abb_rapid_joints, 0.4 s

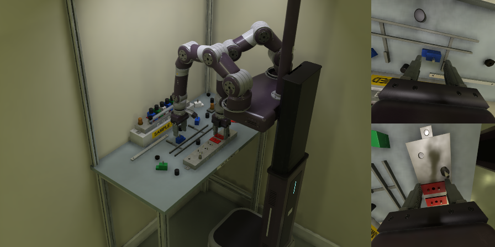R joints -46 43 65 72 -14 0 -30, 255 10 43, -1 -1 -100, -100 0 1, 57. L joints -5 56 34 82 0 7 5, 423 156 70, 1 0 -100, -1 100 0, 56. Torso joints 931. Base. Camera -790 1575 1382, 53 -64 -56, -77 -64 0
T_ROB_R: MoveAbsJ [-45.6,42.9,65.3,72.4,-14.5,-0.2,-30.0], vmax, fine, tool0;
T_ROB_R: g_MoveTo 57.4;
T_ROB_L: MoveAbsJ [-5.2,56.2,34.0,82.0,0.4,7.3,5.2], vmax, fine, tool0;
T_ROB_L: g_MoveTo 56.4;
Set_torso [930.8];
Set_base [0.0,0.0,0.0];

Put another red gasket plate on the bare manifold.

T_ROB_R: MoveAbsJ [-45.6,43.2,65.0,72.5,-14.5,-0.1,-30.0], vmax, fine, tool0;
T_ROB_R: g_MoveTo 47.4;
T_ROB_L: MoveAbsJ [-5.1,62.3,33.7,77.2,0.5,6.3,5.0], vmax, fine, tool0;
Set_base [0.2,0.1,0.0];
